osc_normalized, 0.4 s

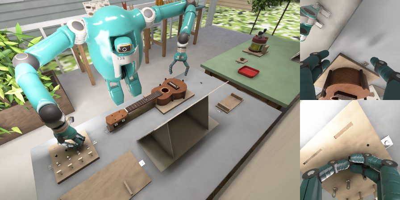R 493 -477 14, 0 0 -100, 50 87 0, 1, tips 0 -10 129, 12 9 131, -12 7 130. L 332 306 59, 18 -21 -96, 77 64 0, 89, tips 0 54 145, 12 -53 147, -12 -53 147. Base. Camera 1004 -347 646, -63 37 -68, 54 84 -3

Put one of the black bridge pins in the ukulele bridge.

[-0.002, 0.000, 0.046, 0.000, 0.000, 0.000, 1.00, 0.000, 0.000, 0.000, 0.000, 0.000, 0.000, 0.000, -0.011, 0.000, 0.000, 0.000, 0.000, 0.000, 0.000, 0.000, -0.42, 0.000, 0.000, 0.000, 0.000, 0.000, 0.000, 0.000, 0.000, 0.000, 0.000, 0.000, 0.000]
